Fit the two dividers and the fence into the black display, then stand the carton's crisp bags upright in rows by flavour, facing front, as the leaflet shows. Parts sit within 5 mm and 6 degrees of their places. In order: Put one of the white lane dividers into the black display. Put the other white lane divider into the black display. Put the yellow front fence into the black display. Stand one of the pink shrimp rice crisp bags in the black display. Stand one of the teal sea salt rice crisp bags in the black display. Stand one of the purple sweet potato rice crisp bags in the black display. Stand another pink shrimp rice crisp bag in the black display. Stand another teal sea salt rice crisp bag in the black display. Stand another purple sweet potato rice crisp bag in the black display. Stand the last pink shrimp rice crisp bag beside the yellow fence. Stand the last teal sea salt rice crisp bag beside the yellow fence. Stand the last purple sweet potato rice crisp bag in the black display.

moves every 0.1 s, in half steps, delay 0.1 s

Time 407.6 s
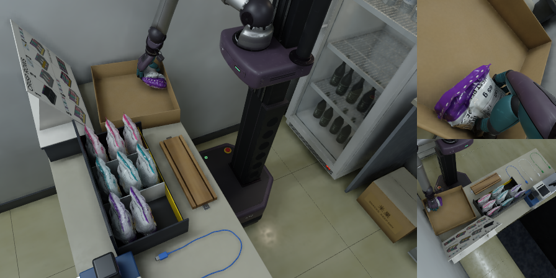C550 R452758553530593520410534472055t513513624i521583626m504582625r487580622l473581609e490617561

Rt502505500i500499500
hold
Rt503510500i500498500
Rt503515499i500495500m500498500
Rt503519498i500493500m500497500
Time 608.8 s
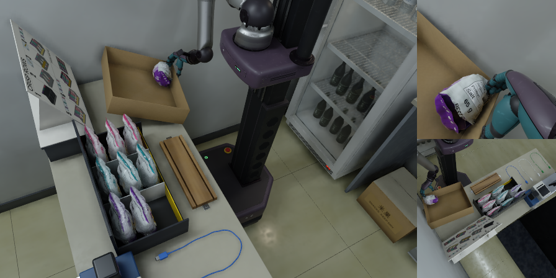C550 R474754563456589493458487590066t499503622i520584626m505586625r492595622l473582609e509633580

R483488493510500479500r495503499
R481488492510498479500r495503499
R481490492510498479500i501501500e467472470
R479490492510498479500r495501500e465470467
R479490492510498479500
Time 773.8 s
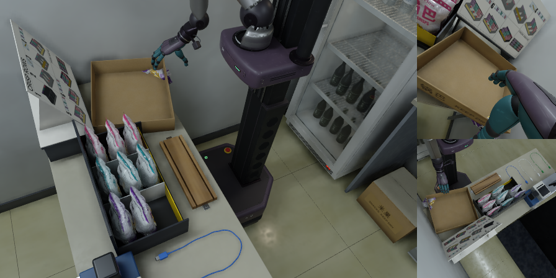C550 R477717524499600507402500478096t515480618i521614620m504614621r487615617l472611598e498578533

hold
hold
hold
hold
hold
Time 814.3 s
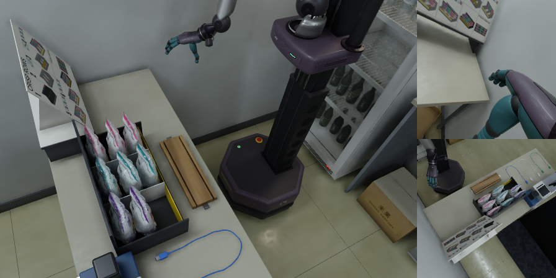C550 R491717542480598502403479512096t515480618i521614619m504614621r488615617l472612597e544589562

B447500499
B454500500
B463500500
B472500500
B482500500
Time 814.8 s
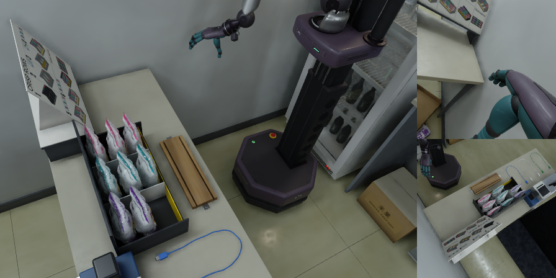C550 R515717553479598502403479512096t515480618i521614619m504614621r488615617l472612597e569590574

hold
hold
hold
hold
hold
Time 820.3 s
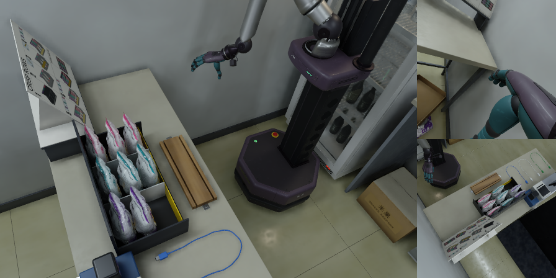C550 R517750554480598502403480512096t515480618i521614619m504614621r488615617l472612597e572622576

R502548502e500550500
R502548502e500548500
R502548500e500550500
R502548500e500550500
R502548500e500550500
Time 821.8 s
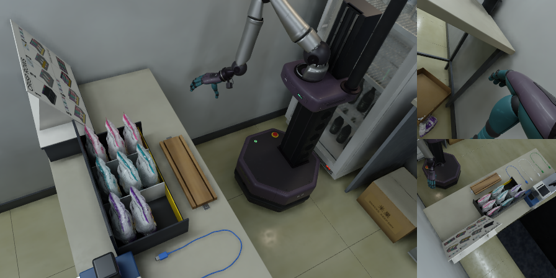C550 R517783554480598502403480512096t515480618i521614619m504614621r488615617l472612597e572654576

R502550500e500552500
R502548500e500550500
R502548500e500550500
R502548500e500550498
R502550500e500552500
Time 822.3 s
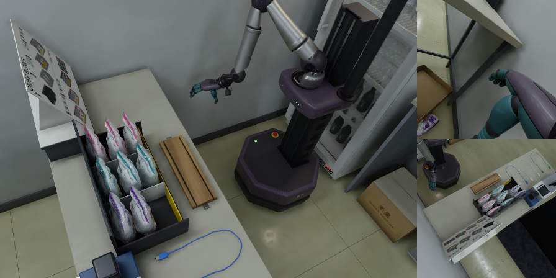C550 R517793554480598502403479512096t515480618i521614619m504614621r488615617l472612597e572665576

R502550500e500552500
R502550500e500552500
R502548500e500550500
R502548500e500550500
R502548500e500550500
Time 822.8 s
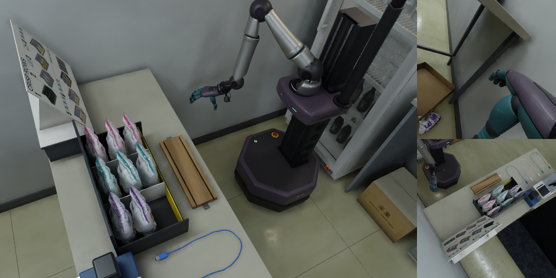C550 R517804554480598502403479512096t515480618i521614619m504614621r488615617l472612597e572676576

R502548500e500550500
R502544502e502546498
R502540502e506540498
R502532500e508534497
R502524500e506526498
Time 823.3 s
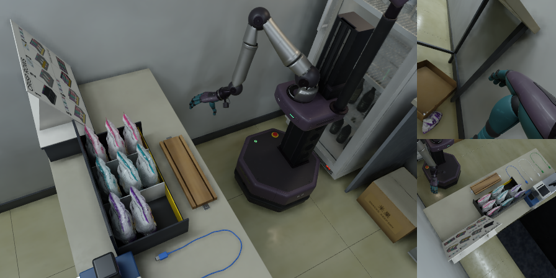C550 R517814554480598502403480512096t515480618i521614619m504614621r488615617l472612597e572686576

R502514500e502516498
R502508500e500508500
hold
hold
hold
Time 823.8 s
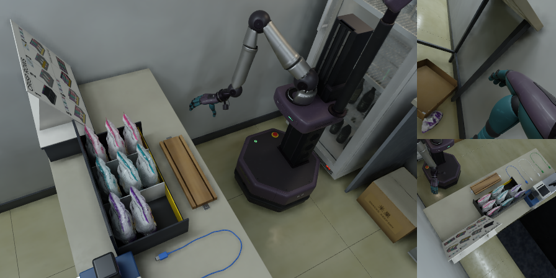C550 R517817554480598502403479512096t515480618i521614619m504614621r488615617l472612597e573689576

hold
hold
hold
hold
hold
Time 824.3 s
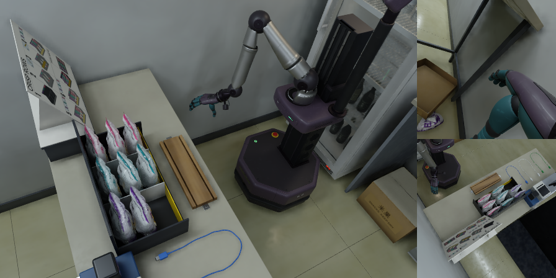C550 R517817554480598502403480512096t515480618i521614619m504614621r488615617l472612597e573689576

hold
hold
hold
hold
hold
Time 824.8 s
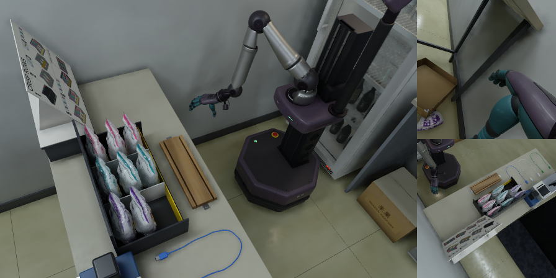C550 R517817554480598502403480512096t515480618i521614619m504614621r488615617l472612597e573690576

hold
R502500500
R502504500
R502512500e500514500
R500520500e500522500
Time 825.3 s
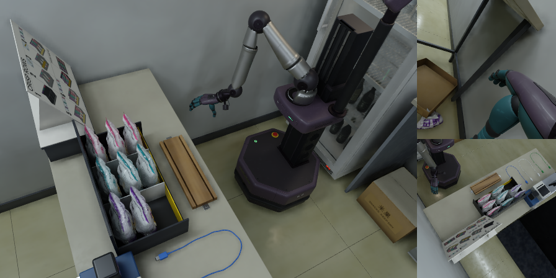C550 R517818554480598502403480512096t515480618i521614619m504614621r488615617l472612597e573690576

R500530500e502532500
R502536500e502538500
R502544500e502546500
R502550500e500552500
R502558500e496560500
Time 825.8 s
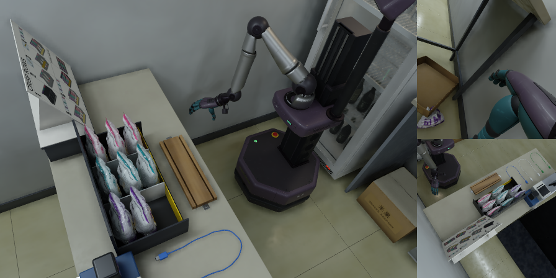C550 R517825554480598502403479512096t515480618i521614619m504614621r488615617l472612597e573697576

R502562500e492564503
R502558500e494560502
R500552500e498554500
R500552502e500552500
R500552502e500554500
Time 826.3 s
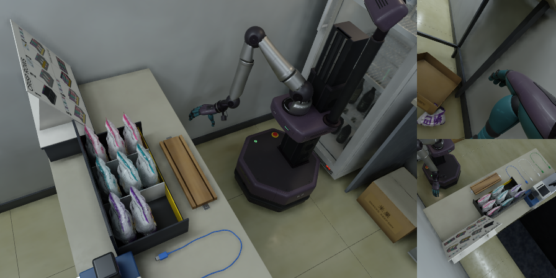C550 R517838554480598502403480512096t515480618i521614619m504614621r488615617l472612597e572709576

R502552500e500554500
R502552500e500554500
R502552500e500554500
R502550500e500552500
R500548500e500550500
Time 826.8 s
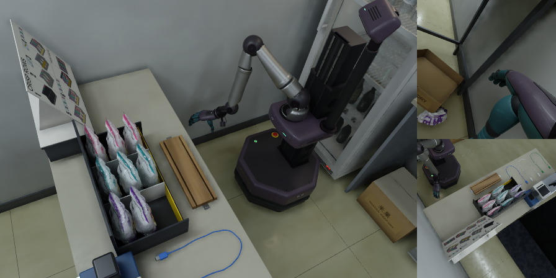C550 R517850554480598502403480512096t515480618i521614619m504614621r488615617l472612597e572721576

R500548500e500550500
R500548500e500550500
R502548500e500550500
R502548500e500548500
R502548500e500548500
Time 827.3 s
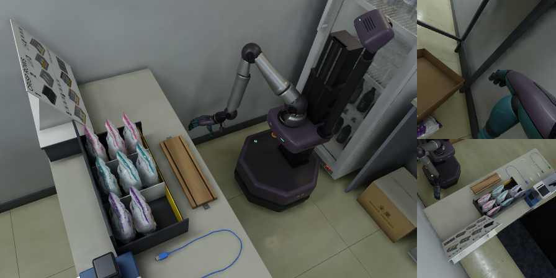C550 R517861554480598502403480512096t515480618i521614619m504614621r488615617l472612597e572732576

R502548500e500550500
R502548500e500550500
R502548500e500550500
R500548500e500550500
R500548500e500548498
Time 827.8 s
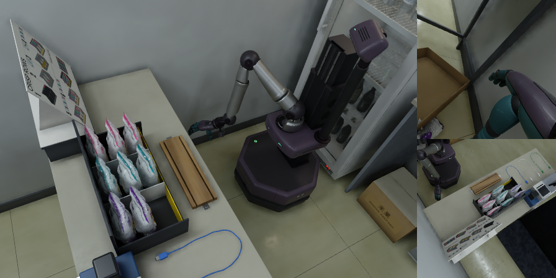C550 R517871554480598502403479512096t515480618i521614619m504614621r488615617l472612597e572743576

R500546500e502548498
R502550500e500550500
R502550500e500550500
R502552500e500552500
R500552500e500552500
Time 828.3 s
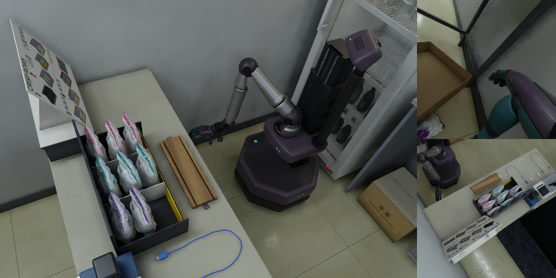C550 R517882554480598502403480512096t515480618i521614619m504614621r488615617l472612597e572753576

R500552500e500554500
R500550500e500552500
R500548500e500550500
R502548500e500548500
R502548500e500550500
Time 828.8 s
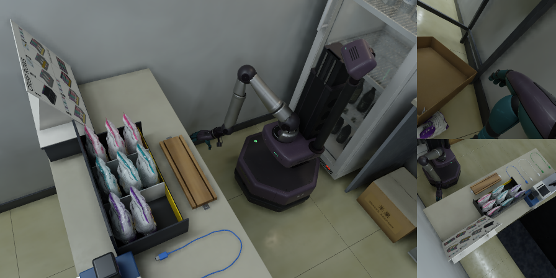C550 R517893554480598502403480512096t515480618i521614619m504614621r488615617l472612597e572765576

R502550500e500550500
R500548500e502550500
R500550500e502552500
R500550502e502552500
R500550502e502552500
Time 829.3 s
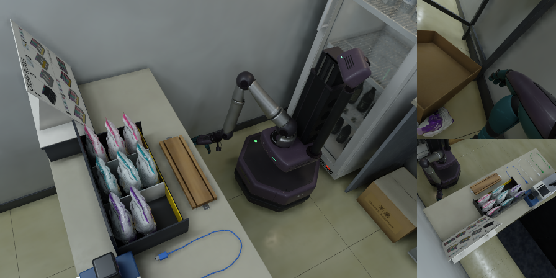C550 R517903554480598502403480512096t515480618i521614619m504614621r488615617l472612597e572776576

R500544500e504546500
R502538500e506540498
R502530500e506532498
R502522500e502524498
R500514500e500516500
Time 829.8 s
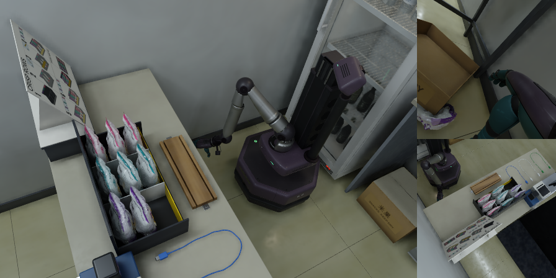C550 R517913554480598502403479512096t515480618i521614619m504614621r488615617l472612597e573785576

hold
hold
hold
hold
hold
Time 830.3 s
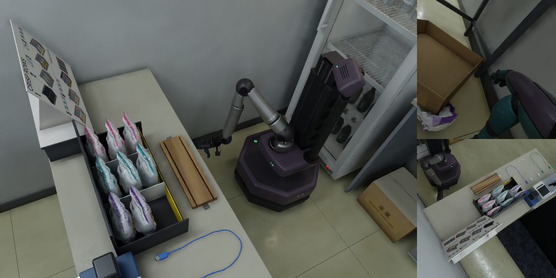C550 R517914554480598502403479512096t515480618i521614619m504614621r488615617l472612597e573787576

hold
hold
hold
hold
hold
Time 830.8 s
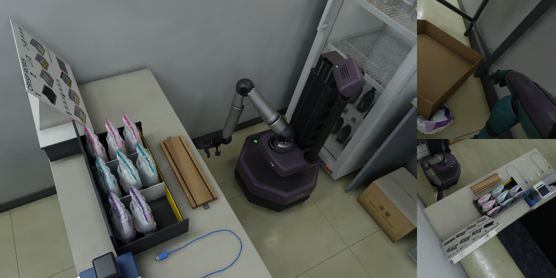C550 R517915554480598502403479512096t515480618i521614619m504614621r488615617l472612597e573787576

hold
hold
hold
hold
hold
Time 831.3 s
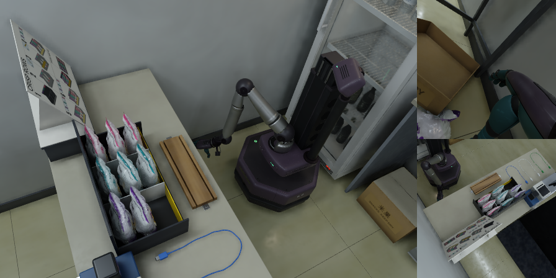C550 R517915554480598502403479512096t515480618i521614619m504614621r488615617l472612597e573787576

hold
hold
hold
hold
hold
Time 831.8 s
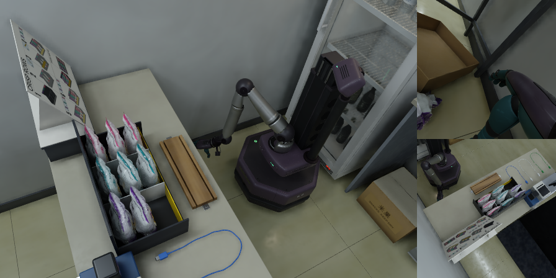C550 R517915554480598502403479512096t515480618i521614619m504614621r488615617l472612597e573787576

hold
hold
hold
hold
hold
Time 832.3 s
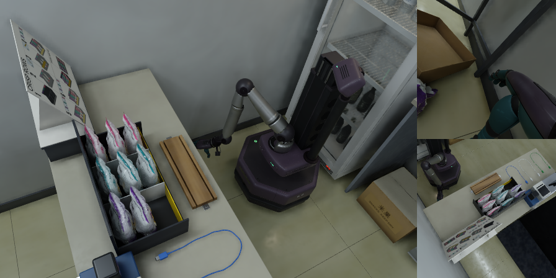C550 R517915554480598502403479512096t515480618i521614619m504614621r488615617l472612597e573787576

hold
hold
hold
hold
hold
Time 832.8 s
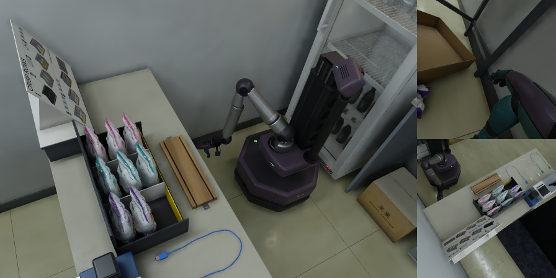C550 R517915554480598502403479512096t515480618i521614619m504614621r488615617l472612597e573787576

hold
hold
hold
hold
hold
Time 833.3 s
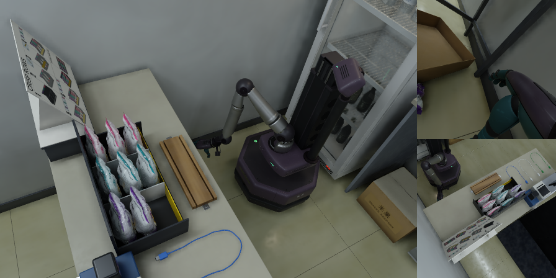C550 R517915554480598502403479512096t515480618i521614619m504614621r488615617l472612597e573787576

hold
hold
hold
hold
hold
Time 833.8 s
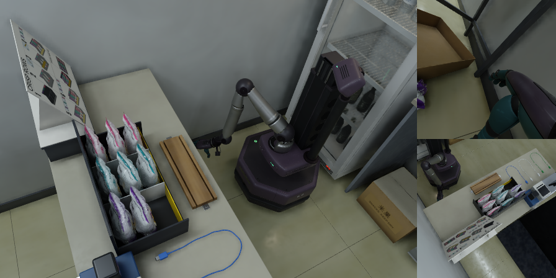C550 R517915554480598502403479512096t515480618i521614619m504614621r488615617l472612597e573787576

hold
hold
hold
hold
hold
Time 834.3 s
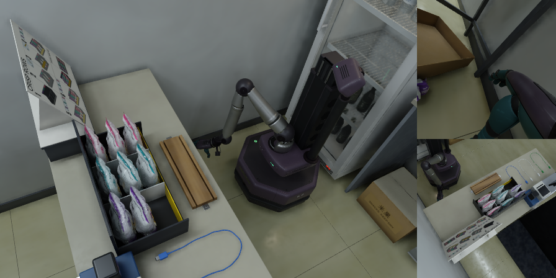C550 R517915554480598502403479512096t515480618i521614619m504614621r488615617l472612597e573787576

hold
hold
hold
hold
hold
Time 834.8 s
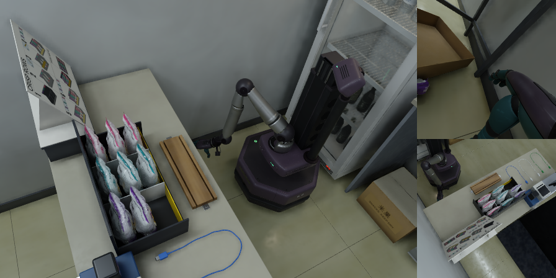C550 R517915554480598502403479512096t515480618i521614619m504614621r488615617l472612597e573787576

hold
hold
hold
hold
hold
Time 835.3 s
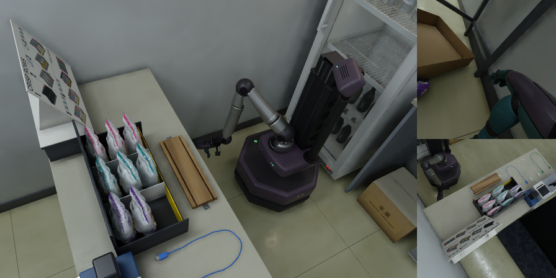C550 R517915554480598502403479512096t515480618i521614619m504614621r488615617l472612597e573787576

hold
hold
hold
hold
hold
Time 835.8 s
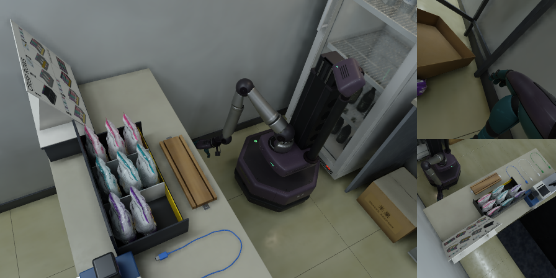C550 R517915554480598502403479512096t515480618i521614619m504614621r488615617l472612597e573787576

hold
hold
hold
hold
hold
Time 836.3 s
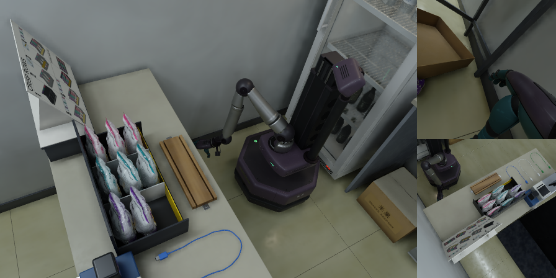C550 R517915554480598502403479512096t515480618i521614619m504614621r488615617l472612597e573787576

hold
hold
hold
hold
hold
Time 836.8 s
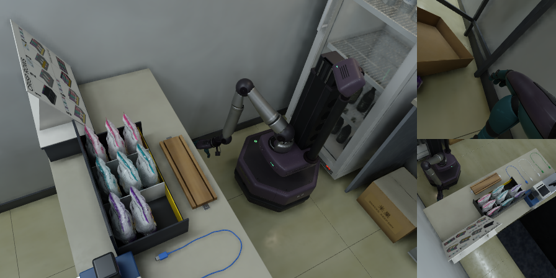C550 R517915554480598502403479512096t515480618i521614619m504614621r488615617l472612597e573787576

hold
hold
hold
hold
hold
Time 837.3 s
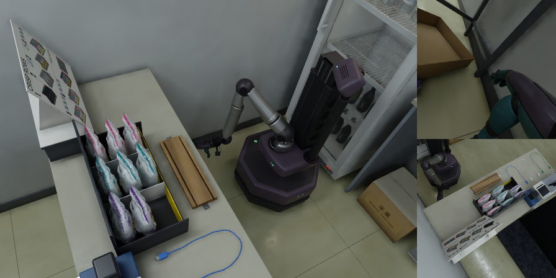C550 R517915554480598502403479512096t515480618i521614619m504614621r488615617l472612597e573787576

hold
hold
hold
hold
hold
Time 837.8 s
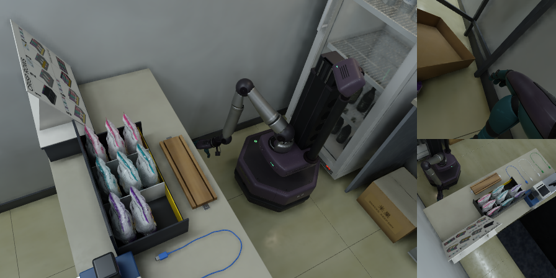C550 R517915554480598502403479512096t515480618i521614619m504614621r488615617l472612597e573787576

hold
hold
hold
hold
hold
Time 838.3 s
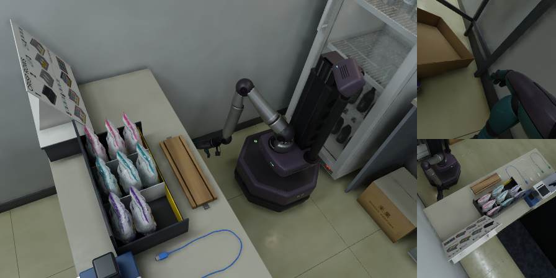C550 R517915554480598502403479512096t515480618i521614619m504614621r488615617l472612597e573787576

hold
hold
hold
hold
hold
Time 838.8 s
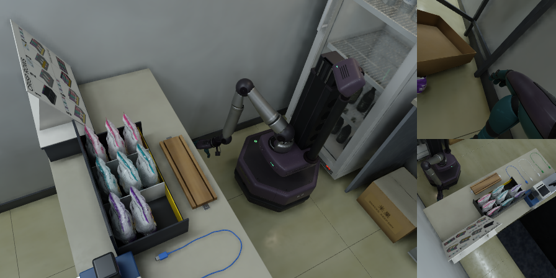C550 R517915554480598502403479512096t515480618i521614619m504614621r488615617l472612597e573787576

hold
hold
hold
hold
hold
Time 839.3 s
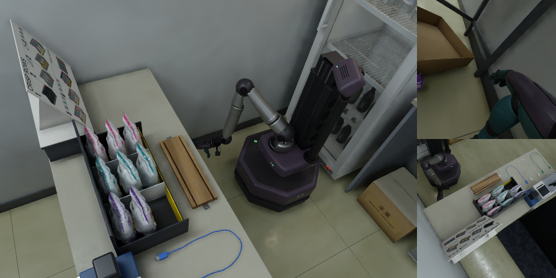C550 R517915554480598502403479512096t515480618i521614619m504614621r488615617l472612597e573787576

hold
hold
hold
hold
hold
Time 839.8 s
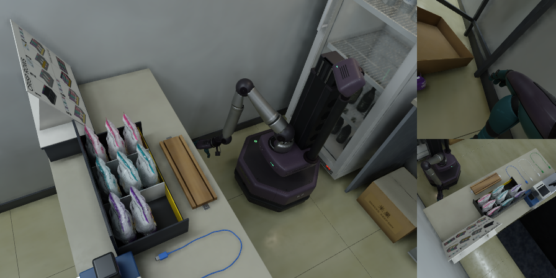C550 R517915554480598502403479512096t515480618i521614619m504614621r488615617l472612597e573787576

hold
hold
hold
hold
hold
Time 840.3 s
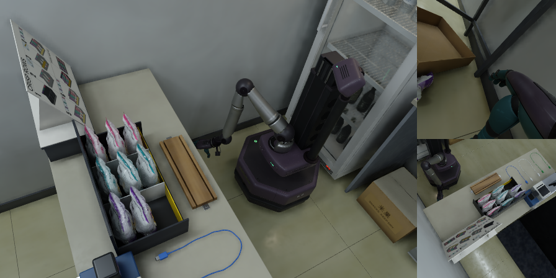C550 R517915554480598502403479512096t515480618i521614619m504614621r488615617l472612597e573787576

hold
hold
hold
hold
hold
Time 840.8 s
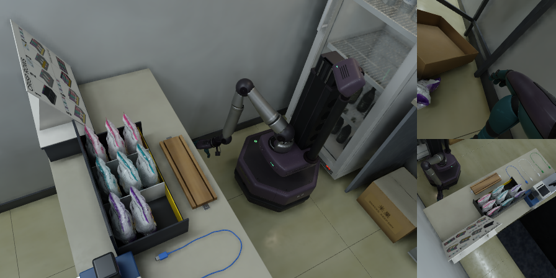C550 R517915554480598502403479512096t515480618i521614619m504614621r488615617l472612597e573787576

hold
hold
hold
hold
hold
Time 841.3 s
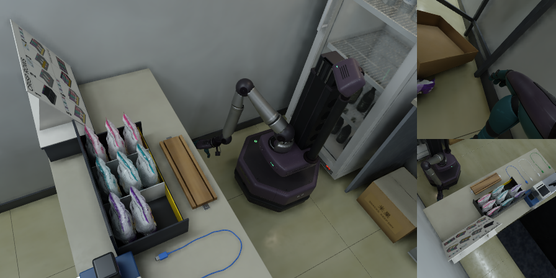C550 R517915554480598502403479512096t515480618i521614619m504614621r488615617l472612597e573787576

hold
hold
hold
hold
hold
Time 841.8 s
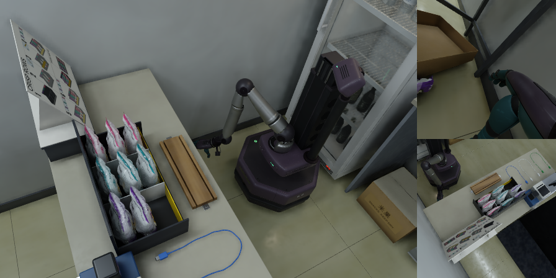C550 R517915554480598502403479512096t515480618i521614619m504614621r488615617l472612597e573787576

hold
hold
hold
hold
hold
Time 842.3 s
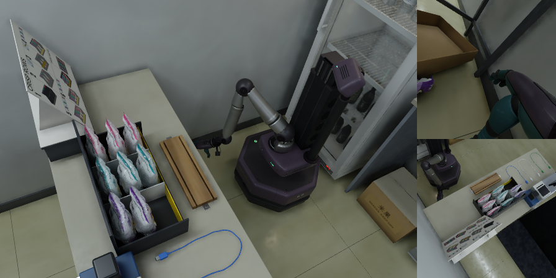C550 R517915554480598502403479512096t515480618i521614619m504614621r488615617l472612597e573787576

hold
hold
hold
hold
hold
